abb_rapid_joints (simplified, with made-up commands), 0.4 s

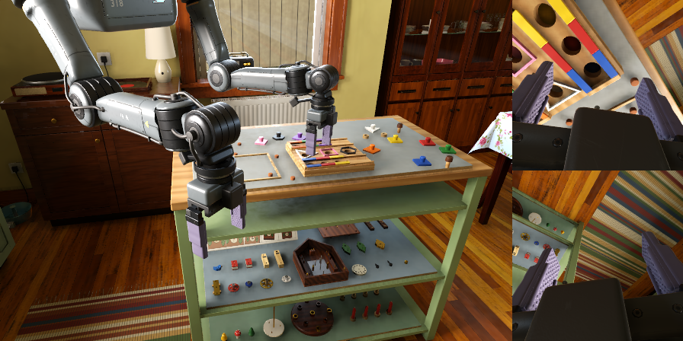R joints 30 2 3 68 0 -98 -3, 596 -277 146, 0 0 -100, 0 -100 0, 94. L joints 14 1 2 85 2 -100 -4, 515 272 114, 0 0 -100, 0 -100 0, 94. Torso joints 650. Base. Camera 962 -650 542, -54 71 -45, 80 60 -1
T_ROB_R: MoveAbsJ [29.7,1.6,2.8,68.5,-0.4,-98.3,-2.9], v10, fine, tool0;
T_ROB_R: g_MoveTo 94.0;
T_ROB_L: MoveAbsJ [14.4,1.0,2.5,85.4,1.8,-99.8,-4.4], v10, fine, tool0;
T_ROB_L: g_MoveTo 94.0;
Set_torso [649.6];
Set_base [0.0,0.0,0.0];

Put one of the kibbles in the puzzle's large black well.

T_ROB_L: MoveAbsJ [12.1,1.5,9.6,87.4,-3.0,-99.5,-14.0], v150, fine, tool0;
T_ROB_L: g_MoveTo 54.0;
Set_base [0.2,0.0,0.0];
